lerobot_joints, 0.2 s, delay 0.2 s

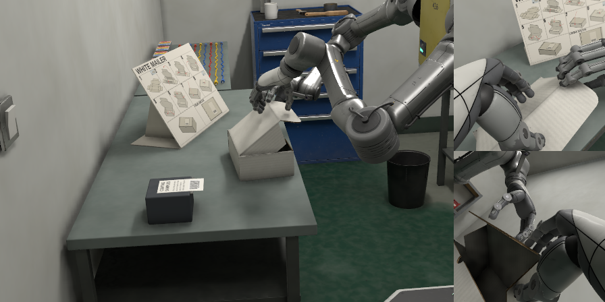R joints 28 66 -64 112 40 31 6, 570 -161 1022, 48 72 -50, 11 51 85, 60, tips 12 13 134, 25 91 135, 6 89 135, -11 89 132. L joints 48 30 -51 124 37 -80 71, 559 -45 1062, -11 -35 -93, -94 33 -1, 59, tips 12 -13 134, 25 -89 136, 6 -89 135, -12 -89 131. Torso joints 815. Base. Camera 733 1680 1580, -1 -94 -35, -100 4 -6
{"right_j1.pos": 28.2, "right_j2.pos": 66.3, "right_j3.pos": -64.3, "right_j4.pos": 112.0, "right_j5.pos": 39.6, "right_j6.pos": 30.8, "right_j7.pos": 5.7, "right_grip.pos": 58, "right_thumb_x.pos": 12.4, "right_thumb_y.pos": 13.1, "right_thumb_z.pos": 134.0, "right_index_x.pos": 25.1, "right_index_y.pos": 90.7, "right_index_z.pos": 135.0, "right_middle_x.pos": 6.5, "right_middle_y.pos": 88.5, "right_middle_z.pos": 135.2, "right_ring_x.pos": -11.3, "right_ring_y.pos": 89.5, "right_ring_z.pos": 131.6, "left_j1.pos": 47.6, "left_j2.pos": 30.5, "left_j3.pos": -51.3, "left_j4.pos": 124.3, "left_j5.pos": 36.7, "left_j6.pos": -79.8, "left_j7.pos": 71.0, "left_grip.pos": 57, "left_thumb_x.pos": 12.4, "left_thumb_y.pos": -13.1, "left_thumb_z.pos": 134.0, "left_index_x.pos": 24.7, "left_index_y.pos": -88.7, "left_index_z.pos": 135.5, "left_middle_x.pos": 6.1, "left_middle_y.pos": -88.8, "left_middle_z.pos": 135.5, "left_ring_x.pos": -11.8, "left_ring_y.pos": -89.0, "left_ring_z.pos": 131.4, "t1.pos": 815.0, "forward.pos": 0.0, "left.pos": 0.0, "turn_left.pos": 0.0}

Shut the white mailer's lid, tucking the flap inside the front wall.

{"right_j1.pos": 27.8, "right_j2.pos": 70.1, "right_j3.pos": -63.6, "right_j4.pos": 114.3, "right_j5.pos": 39.6, "right_j6.pos": 31.6, "right_j7.pos": 7.3, "right_grip.pos": 55, "right_thumb_x.pos": 12.1, "right_thumb_y.pos": 13.0, "right_thumb_z.pos": 133.9, "right_index_x.pos": 24.2, "right_index_y.pos": 83.4, "right_index_z.pos": 135.0, "right_middle_x.pos": 6.4, "right_middle_y.pos": 88.7, "right_middle_z.pos": 135.2, "right_ring_x.pos": -11.3, "right_ring_y.pos": 89.7, "right_ring_z.pos": 131.6, "left_j1.pos": 47.6, "left_j2.pos": 30.3, "left_j3.pos": -50.4, "left_j4.pos": 123.8, "left_j5.pos": 40.8, "left_j6.pos": -81.0, "left_j7.pos": 72.0, "left_grip.pos": 57, "left_thumb_x.pos": 12.6, "left_thumb_y.pos": -12.8, "left_thumb_z.pos": 134.0, "left_index_x.pos": 24.6, "left_index_y.pos": -88.2, "left_index_z.pos": 135.5, "left_middle_x.pos": 6.1, "left_middle_y.pos": -88.5, "left_middle_z.pos": 135.5, "left_ring_x.pos": -11.8, "left_ring_y.pos": -88.7, "left_ring_z.pos": 131.5, "t1.pos": 815.0, "forward.pos": 0.0, "left.pos": -0.1, "turn_left.pos": 0.0}
